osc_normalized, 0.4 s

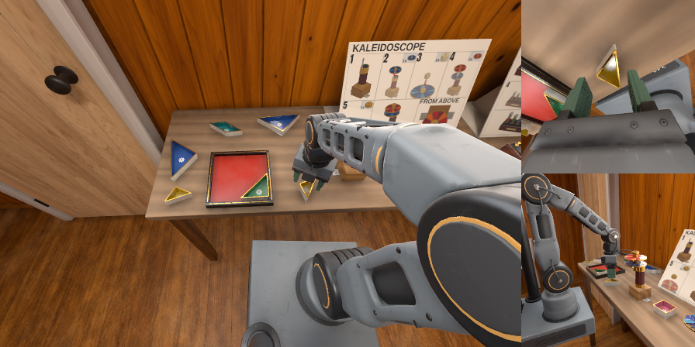R 320 39 63, -1 -1 -100, -41 -91 1, 54. Base. Head 1 57. Camera 10 168 568, 54 1 -84, 2 -100 0

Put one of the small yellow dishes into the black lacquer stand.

[-0.008, 0.018, -0.170, 0.000, 0.000, -0.013, -0.16, 0.000, 0.000, 0.000, 0.000, 0.000]
